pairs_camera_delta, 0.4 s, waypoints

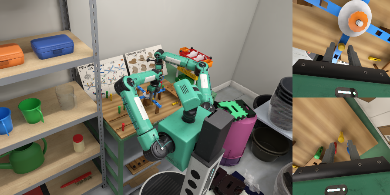R 95 -196 2025, -7 80 60, -5 -60 80, 34. L 51 0 1740, -7 79 61, 66 -42 62, 34. Base. Camera 1166, 7 -80 -60

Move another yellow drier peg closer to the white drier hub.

R: position x=+0 y=+0 z=+0 | L: position x=+24 y=-19 z=-6 rotation rx=+3.7 ry=-6.7 rz=-11.0 | base forward=+0 left=+0 turn_left=+0.0
